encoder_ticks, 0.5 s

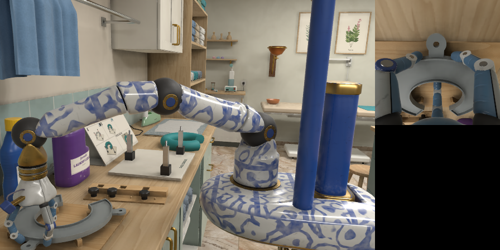R joints -39 64 -13 47 12 70 58, 584 355 35, 0 0 -100, 87 -49 0, 65, tips 0 -39 146, 32 18 147, -39 22 146. Torso joints 590. Base. Camera 121 964 452, 16 -97 -20, -98 -17 2
1603,2778,1900,2583,2189,2844,2710,65,0,-39,146,32,18,147,-39,22,146,590,0,0,2048

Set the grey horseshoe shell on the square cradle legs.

1598,2781,1895,2563,2181,2867,2714,44,0,-27,143,17,12,142,-20,11,141,590,0,0,2048
